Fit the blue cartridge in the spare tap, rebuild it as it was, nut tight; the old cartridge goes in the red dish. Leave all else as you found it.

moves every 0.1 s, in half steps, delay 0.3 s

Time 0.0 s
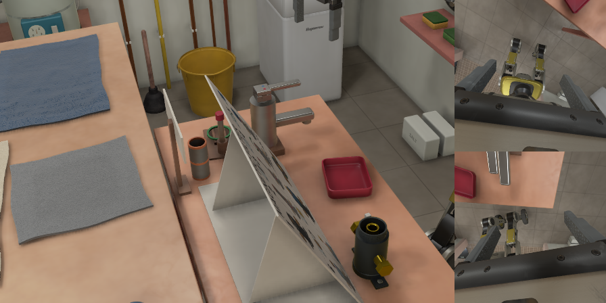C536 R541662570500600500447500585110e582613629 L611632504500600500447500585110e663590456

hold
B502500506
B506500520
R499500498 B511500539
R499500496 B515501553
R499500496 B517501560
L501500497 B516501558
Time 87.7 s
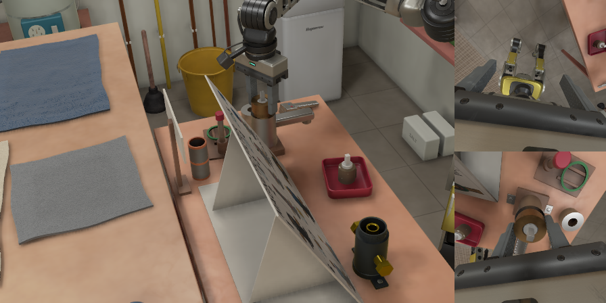C536 R510692542500600500439500579049e549640602 L629632476500600500414500551110e697590457

R500504500500606500500
R500504500500606500500
R500504500500608500500
R500504500500608500500e500502500
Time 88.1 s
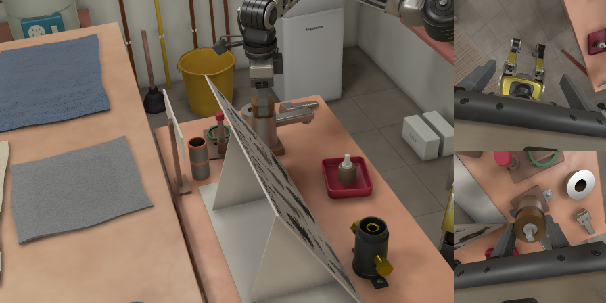C536 R510692542500600500511500599049e549639602 L629632476500600500414500551110e697590457

R500504500500606500500
R500504500500606500500
R500504500500604500500
R500504500500590500500
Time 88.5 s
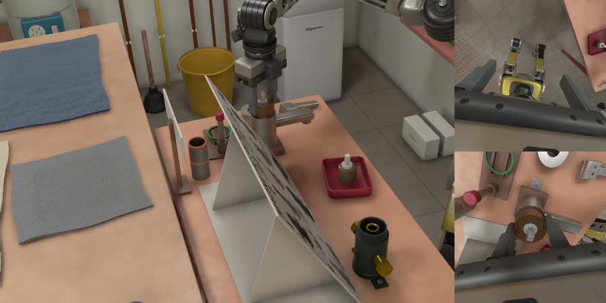C536 R510692542500600500577500563049e549639602 L629632476500600500414500551110e697590457

R500504500500570500500
R500504500500540500500
hold
hold
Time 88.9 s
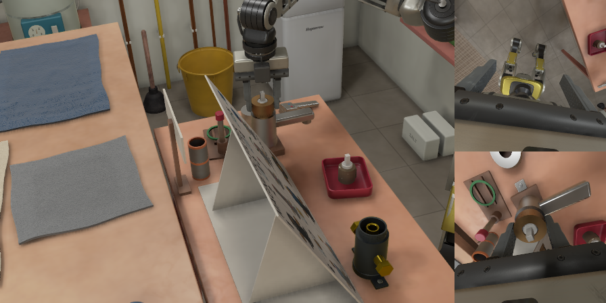C536 R510693542500600500600500496049e549638602 L629632476500600500414500551110e697591457

R500502500500496500517
R500500500500490500500
R500500500500476500500
R500498500500456500500
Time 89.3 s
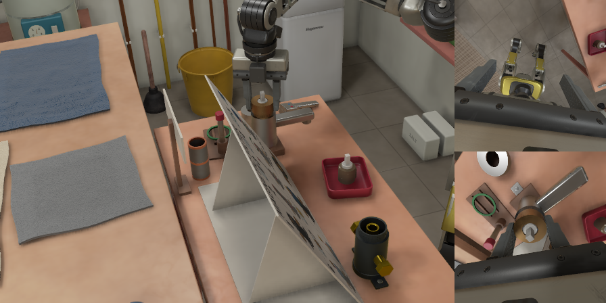C536 R510693542500600500598500479049e549638602 L629632476500600500414500551110e697591457

R500498500500428500500
R500500500500404500500
R500500500500394500500
R500500500500392500500
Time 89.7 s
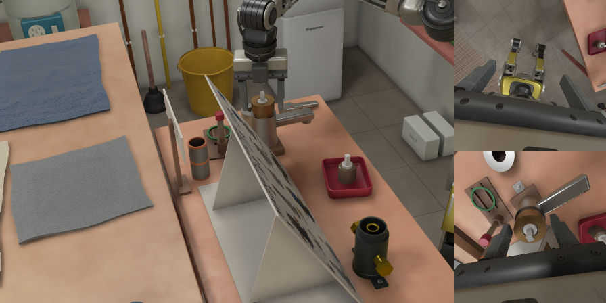C536 R510693542500600500600500497066e549638602 L629632476500600500414500551110e697591457

R500500500500390500500
R500500500500390500500
R499500498500390500500
R499500498500392500500e498510501
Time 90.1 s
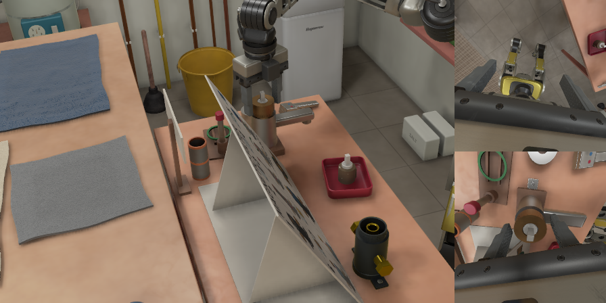C536 R509692542500600500576500565066e549638602 L629632476500600500414500551110e697591457

R500500500500392500500
R501500502500390500500
R501500502500390500500
R500500500500390500500
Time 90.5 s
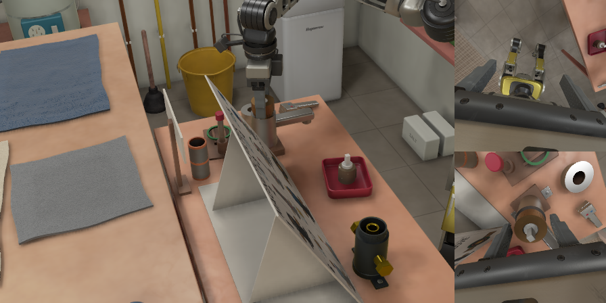C536 R509692542500600500506500600066e549639602 L629632476500600500414500551110e697591457

R500500500500392500500
R500500500500392500500
R500500500500390500500
R500500500500390500500
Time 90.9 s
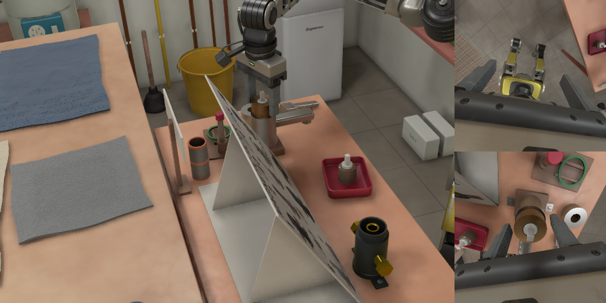C536 R510692542500600500432500574066e549640602 L629632476500600500414500551110e697591457

R500500500500390500500
R500500500500390500500
R500502500501392502500
R500502500501392502500
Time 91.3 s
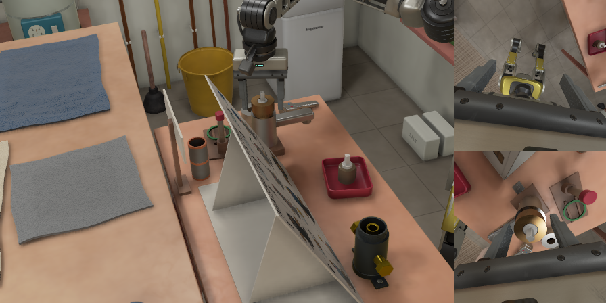C536 R510692542500600500400500503066e549640602 L629632476500600500414500551110e697591457

R500500500500390500500e498510501
R500500500500394500500
R499500498500408500500
R500500500500428500500
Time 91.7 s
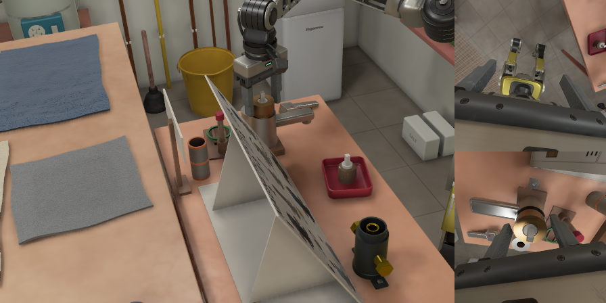C536 R510693542500600500428500431066e549640602 L629632476500600500414500551110e697591457

R500500500500460500500
R501500502500486500500
R500500500
hold
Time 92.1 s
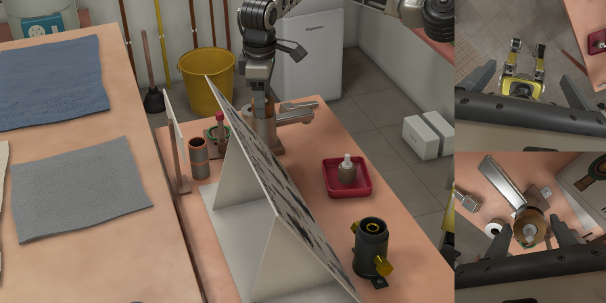C536 R510693541500600500487500401066e549642602 L629632476500600500414500551110e697590457

R500500500500502500460
R500500500500500500460
R500500500500500500460
R500500500500500500490
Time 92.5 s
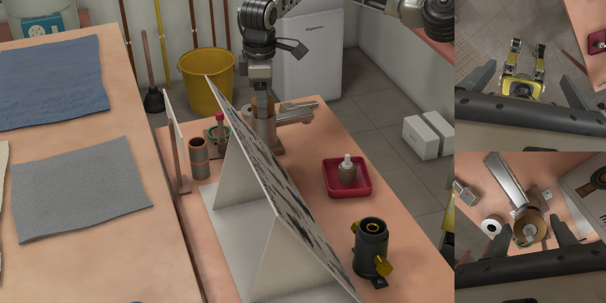C536 R510693542500600500493500400066e549642602 L629632476500600500414500551110e697590457

R500500500500504500490
R500500500500526500490
R500500500500554500500
R500500500500582500500
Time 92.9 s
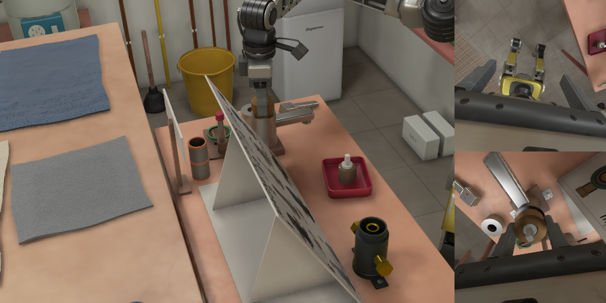C536 R509693542500600500493500400048e549642602 L629632476500600500414500551110e697590457

R500500500500598500500
R500500500500606500500
R500500500500608500500
R500500500500610500500
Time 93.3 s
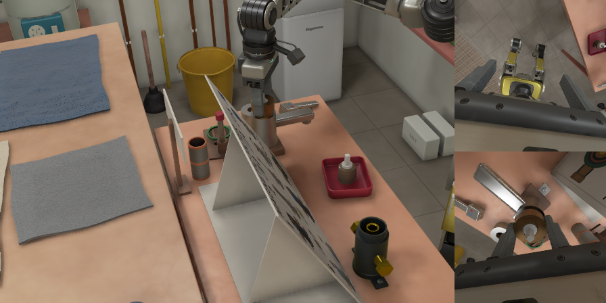C536 R509693542500600500458500409048e549641602 L629632476500600500414500551110e697590457

R500500500500610500500
R500500500500608500500
R500500500500608500500e501504502
R500500500500608500500
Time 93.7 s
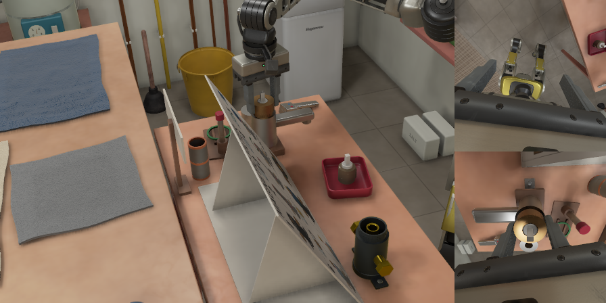C536 R510693542500600500406500465048e549640602 L629632476500600500414500551110e697590457

R500500500500608500500
R500500500500610500500
R500500500500610500500
R500500500500608500500
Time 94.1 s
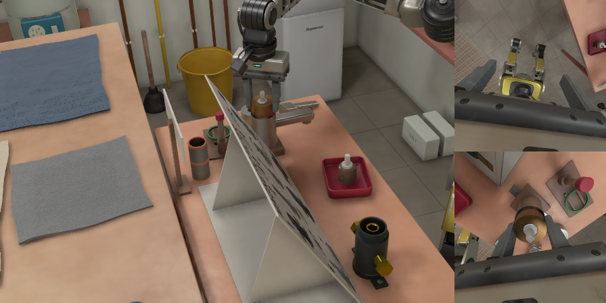C536 R510693542500600500409500542048e549641602 L629632476500600500414500551110e697590457

R500500500500608500500
R500500500500610500500
R500500500500610500500
R500500500500608500500
